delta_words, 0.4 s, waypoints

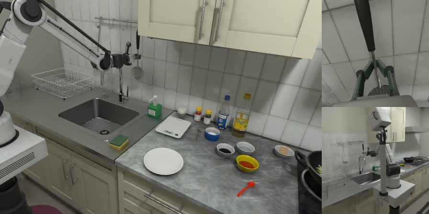R -139 328 1483, 45 5 89, 89 0 -45, 9. Base. Camera 1571, 2 44 90, 100 -6 0

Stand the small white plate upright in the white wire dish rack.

R right 1 away 1 tipaway 0 open 48 B500500500
